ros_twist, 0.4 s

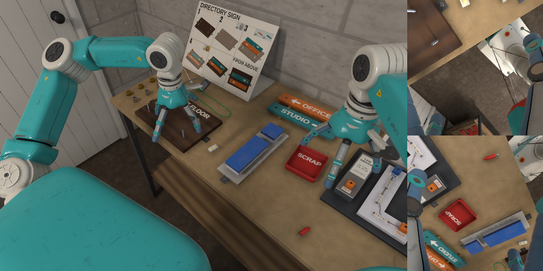R 447 -329 256, 0 0 -100, 0 100 0, 126, tips 0 -73 123, 95 0 110, 0 72 123, -95 0 110. L 411 82 193, 0 0 -100, 0 -100 0, 126, tips 0 73 123, 96 0 108, 0 -73 123, -96 0 108. Base. Camera 11 -293 704, 55 40 -73, 54 -84 -5

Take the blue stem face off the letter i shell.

right_twist: {linear: {x: 0.001, y: 0.002, z: 0.000}, angular: {x: 0.00, y: 0.00, z: 0.00}}
right_gripper: {position: 0.126}
right_thumb: {thumb_x: 0.000, thumb_y: 0.000, thumb_z: 0.000}
right_index: {index_x: 0.000, index_y: 0.000, index_z: 0.000}
right_middle: {middle_x: 0.000, middle_y: 0.000, middle_z: 0.000}
right_ring: {ring_x: 0.000, ring_y: 0.000, ring_z: 0.000}
left_twist: {linear: {x: 0.002, y: 0.000, z: -0.001}, angular: {x: 0.00, y: 0.00, z: 0.00}}
left_gripper: {position: 0.126}
left_thumb: {thumb_x: 0.000, thumb_y: 0.000, thumb_z: 0.000}
left_index: {index_x: 0.000, index_y: 0.000, index_z: 0.000}
left_middle: {middle_x: 0.000, middle_y: 0.000, middle_z: 0.000}
left_ring: {ring_x: 0.000, ring_y: 0.000, ring_z: 0.000}
cmd_vel: {linear: {x: 0.148, y: 0.005}, angular: {z: -0.201}}
